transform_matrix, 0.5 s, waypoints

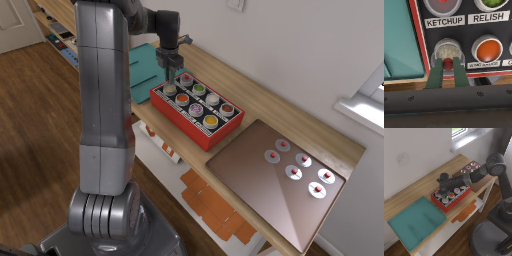R 509 327 143, 0 0 -100, 0 -100 0, 16. Base. Camera 58 -218 689, 48 42 -77, 72 -69 7
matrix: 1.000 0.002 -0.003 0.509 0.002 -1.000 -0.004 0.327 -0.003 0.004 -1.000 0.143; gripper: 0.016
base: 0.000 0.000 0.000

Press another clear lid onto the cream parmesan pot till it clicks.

matrix: 1.000 0.001 -0.002 0.508 0.001 -1.000 -0.002 0.327 -0.002 0.002 -1.000 0.125; gripper: 0.008
